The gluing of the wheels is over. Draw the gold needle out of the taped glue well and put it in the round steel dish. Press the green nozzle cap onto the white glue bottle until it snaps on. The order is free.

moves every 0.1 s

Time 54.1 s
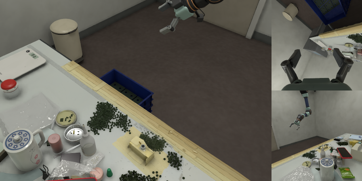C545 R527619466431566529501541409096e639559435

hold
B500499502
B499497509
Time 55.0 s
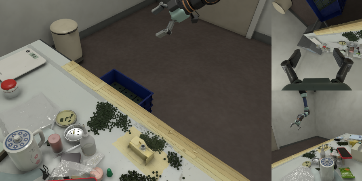C545 R520619458427566519514542410096e635559444

B496480565
B496478573
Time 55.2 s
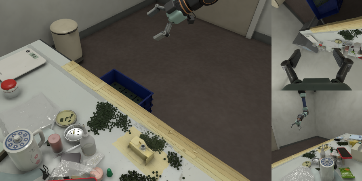C545 R516619452426566512522542412096e633559449

B496477576
B496476581
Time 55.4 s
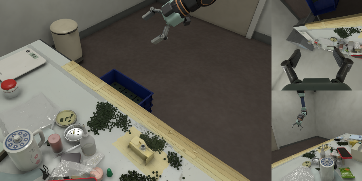C545 R513619445425566504532542415096e629559455

B496475584
B496474586
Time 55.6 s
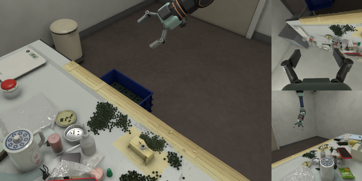C545 R510619437425566495542542419096e624559461

B496473588
B496474586
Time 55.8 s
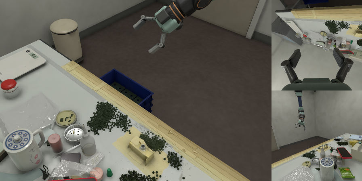C545 R507619428426566486552542425096e617559466

B496475585
B495475583
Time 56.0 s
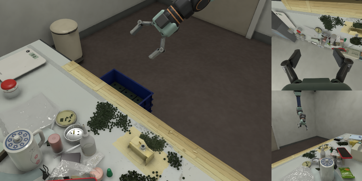C545 R506619420428566477560542432096e611559470

B495475582
B496476579
